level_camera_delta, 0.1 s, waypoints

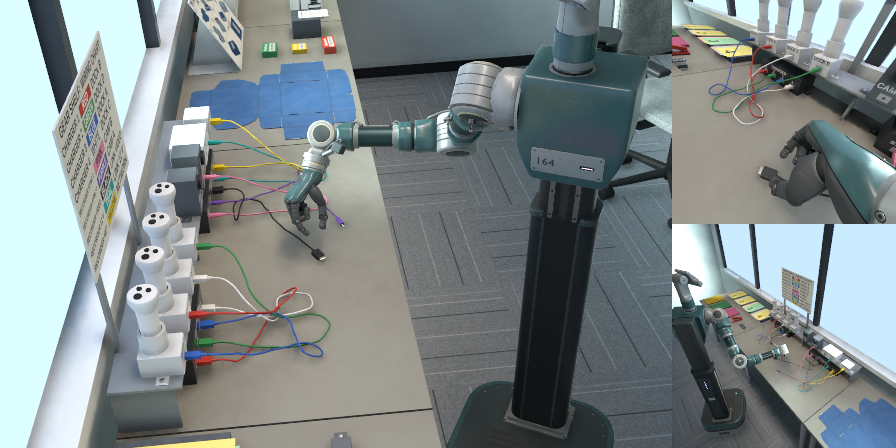R -111 1095 1571, 24 89 -38, -84 0 -54, 18, tips 15 21 123, 16 66 124, 7 43 73, -10 40 65, -21 39 59. Base. Camera 1168, -3 57 82, 100 5 0

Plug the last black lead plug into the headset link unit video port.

R500511500501500502501t500503500i500502501m499500501r500500501l501500501 B500500500
